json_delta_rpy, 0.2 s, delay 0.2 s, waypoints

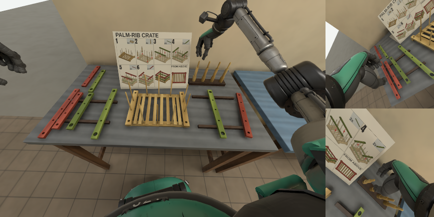R 662 -373 187, -12 0 -99, 99 0 -12, 32, tips 15 23 124, 24 70 125, 6 71 126, -10 40 66, -21 39 60. L 492 332 272, 1 0 -100, -94 34 -1, 39, tips 15 -20 124, 21 -74 125, 4 -74 125, -12 -75 122, -27 -77 109. Base. Head -14 44. Camera 135 -19 465, 60 -17 -78, -23 -97 3

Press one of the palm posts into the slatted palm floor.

{"right": {"position": {"x": 2.0, "y": 0.6, "z": -66.7}, "rotation": {"roll": 0.0, "pitch": 0.1, "yaw": 0.0}, "thumb": {"thumb_x": 0.1, "thumb_y": -0.2, "thumb_z": 0.0}, "index": {"index_x": -0.3, "index_y": 0.4, "index_z": 0.1}, "middle": {"middle_x": 0.0, "middle_y": 0.2, "middle_z": 0.1}, "ring": {"ring_x": 0.1, "ring_y": 0.1, "ring_z": 0.5}, "little": {"little_x": 0.7, "little_y": 0.0, "little_z": 0.0}}, "left": {"position": {"x": -0.1, "y": -0.7, "z": 0.1}, "rotation": {"roll": 0.1, "pitch": 0.1, "yaw": 0.8}, "thumb": {"thumb_x": 0.1, "thumb_y": 0.3, "thumb_z": 0.0}, "index": {"index_x": 0.0, "index_y": -0.2, "index_z": 0.0}, "middle": {"middle_x": 0.0, "middle_y": -0.3, "middle_z": 0.5}, "ring": {"ring_x": 0.0, "ring_y": 0.2, "ring_z": 0.0}, "little": {"little_x": 0.1, "little_y": -0.8, "little_z": 0.2}}, "base": {"forward": -0.2, "left": 0.6, "turn_left": 0.0}, "head": {"pan": 0.2, "tilt": -0.6}}
